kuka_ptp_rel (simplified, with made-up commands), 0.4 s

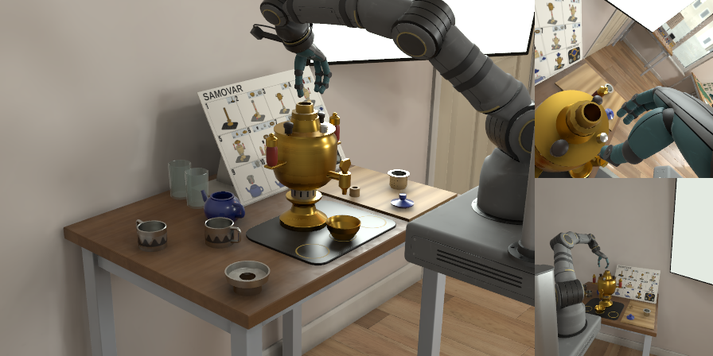R joints -53 42 -59 69 -1 89 95, 516 48 331, 1 1 -100, -6 -100 -1, 43, tips 13 11 105, 20 67 106, 5 66 106. Torso joints 566. Base. Camera -526 1292 730, 64 -68 -35, -73 -68 -1

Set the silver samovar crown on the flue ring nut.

PTP_REL {A1 -19.64, A2 -6.44, A3 -1.31, A4 19.83, A5 -4.55, A6 -13.41, A7 3.67}
GRIP(36.1)
SET_thumb({thumb_x 0.1, thumb_y 1.1, thumb_z 0.0})
SET_index({index_x 0.1, index_y -1.9, index_z 0.0})
SET_middle({middle_x 0.0, middle_y -1.7, middle_z -0.4})
